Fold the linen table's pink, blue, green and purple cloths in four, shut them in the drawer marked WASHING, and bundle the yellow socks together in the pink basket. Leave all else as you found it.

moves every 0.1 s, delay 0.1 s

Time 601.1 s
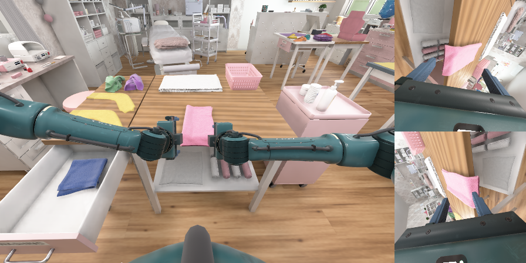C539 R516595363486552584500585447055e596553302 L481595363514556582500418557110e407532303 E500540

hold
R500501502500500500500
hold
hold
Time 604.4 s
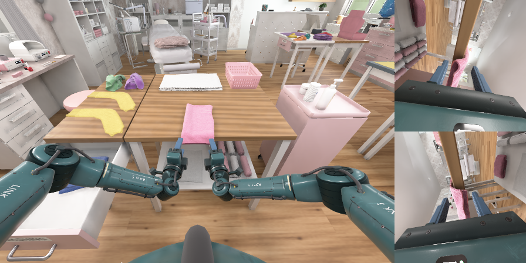C539 R514620375485504599500600496055e582578298 L483619374513504599500400504055e422568303 E500540

R499501510 L501501510
R499501512 L501501512
R499501513500499499500 L501501514
R499500513 L502501513
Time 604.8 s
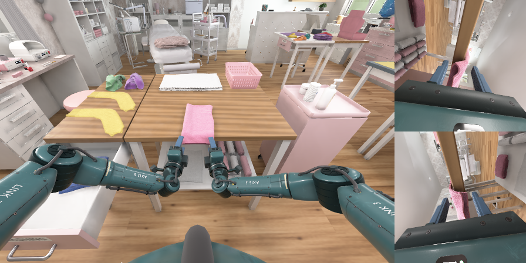C539 R513621379485503599500600497055e579578299 L483619379513503599500400503055e424568303 E500540

R498501511 L502501510
R499500507 L501500507
R500500503
R500500501 L500500501
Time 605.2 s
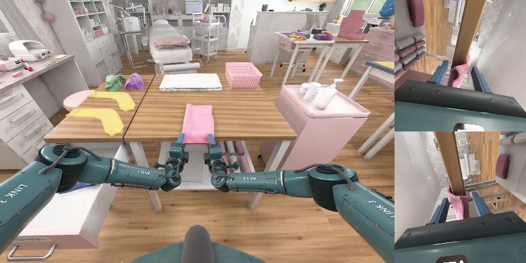C539 R513621383485503599500600497055e578578299 L484619383513504599500400504055e425568303 E500540

hold
hold
R500499499500500500460 L500499499500500500460
R500498499500500500460 L500498499500500500460
